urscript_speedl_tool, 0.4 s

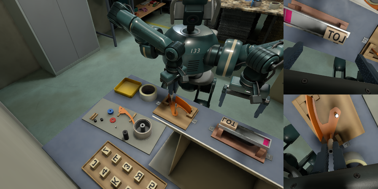R 102 556 580, 0 100 0, -82 1 -57, 11. L 319 504 413, 0 100 0, -87 0 49, 110. Base. Camera 1513, -5 70 71, 100 7 0

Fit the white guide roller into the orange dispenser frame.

speedl(in_tool([0.002, -0.001, 0.040, 0.00, 0.00, 0.00]), a=5) # right
rq_move(237) # right
speedl(in_tool([0.000, 0.000, 0.000, 0.00, 0.00, 0.00]), a=5) # left
rq_move(0) # left
set_base([0.000, 0.000, 0.000])
